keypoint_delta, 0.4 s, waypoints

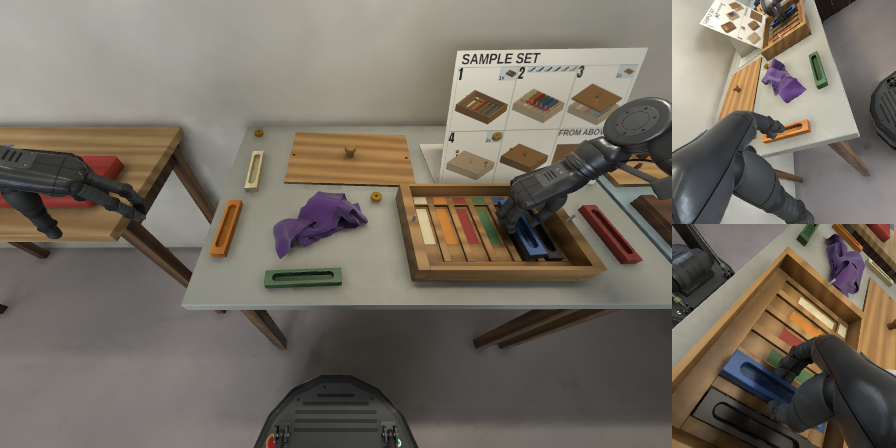R 395 422 315, 19 98 -4, -98 19 -1, 27, tips 15 25 125, 24 67 125, 7 67 126, -10 43 56, -22 42 50. L -378 311 237, 0 100 0, -94 0 -35, 96, tips 15 12 123, 23 -106 124, 6 -106 125, -10 -40 66, -21 -38 60. Base. Head 0 43. Camera 466, 0 80 60, 100 0 0

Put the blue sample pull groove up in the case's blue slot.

R500506502486503502515497502t501512497i499495499m500493498r500500500l500500500 L500500500t500500500i499500500m500500500r500500500l500500500 B500500500 E499500
